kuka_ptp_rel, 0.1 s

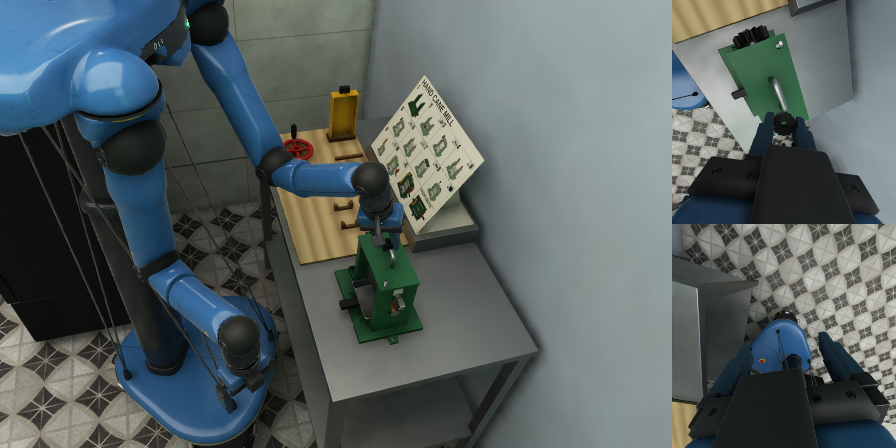R joints 40 -12 123 0 -111 0, 290 -390 143, 0 0 -100, -64 -77 0, 94. L joints -36 32 92 -17 -114 110, 556 -53 297, 28 12 -95, 95 -15 26, 29. Torso joints 746. Base. Camera 477 -899 1253, -4 68 -73, 99 12 6

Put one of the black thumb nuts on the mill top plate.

R: PTP_REL {A1 -0.07, A2 -0.05, A3 0.07, A4 -0.02, A5 0.00, A6 0.06}
L: PTP_REL {A1 -0.85, A2 3.06, A3 -6.87, A4 -0.03, A5 -0.05, A6 1.24}
L: GRIP(1.4)
